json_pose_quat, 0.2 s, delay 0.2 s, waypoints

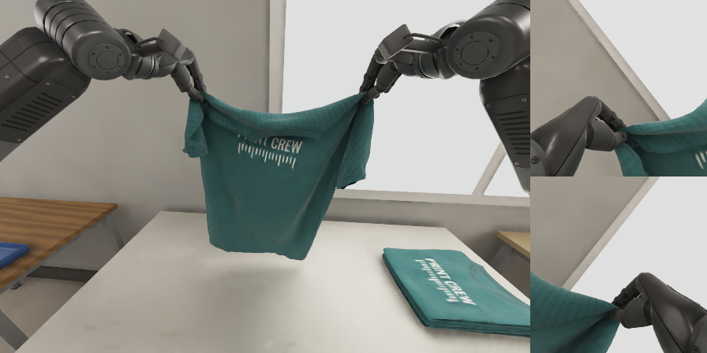R 561 -174 1453, 70 12 -71, 70 11 71, 0, tips 16 37 126, 21 50 126, 4 51 126, -12 47 122, -28 49 109. L 564 212 1453, 69 -13 -71, -70 13 -70, 0, tips 15 -38 125, 21 -52 126, 4 -54 126, -13 -47 122, -28 -49 109. Base. Head 5 24. Camera 90 12 1458, 90 8 -42, 9 -100 0
{"right": {"position": [0.561, -0.174, 1.453], "rotation": [0.248, 0.598, 0.704, 0.292], "gripper": 0.000, "thumb": [0.016, 0.037, 0.126], "index": [0.021, 0.050, 0.126], "middle": [0.004, 0.051, 0.126], "ring": [-0.012, 0.047, 0.122], "little": [-0.028, 0.049, 0.109]}, "left": {"position": [0.564, 0.212, 1.453], "rotation": [0.241, -0.592, 0.711, -0.295], "gripper": 0.000, "thumb": [0.015, -0.038, 0.125], "index": [0.021, -0.052, 0.126], "middle": [0.004, -0.054, 0.126], "ring": [-0.013, -0.047, 0.122], "little": [-0.028, -0.049, 0.109]}, "base": [0.000, 0.000, 0.000], "head": [0.086, 0.418]}

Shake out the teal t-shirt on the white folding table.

{"right": {"position": [0.564, -0.179, 1.451], "rotation": [0.246, 0.598, 0.704, 0.292], "thumb": [0.020, 0.075, 0.107], "index": [0.018, 0.029, 0.115], "middle": [0.005, 0.040, 0.120], "little": [-0.028, 0.050, 0.109]}, "left": {"position": [0.567, 0.207, 1.453], "rotation": [0.241, -0.592, 0.711, -0.293], "thumb": [0.019, -0.076, 0.106], "index": [0.019, -0.030, 0.116], "middle": [0.004, -0.043, 0.120]}, "base": [0.001, -0.001, 0.000], "head": [0.086, 0.420]}
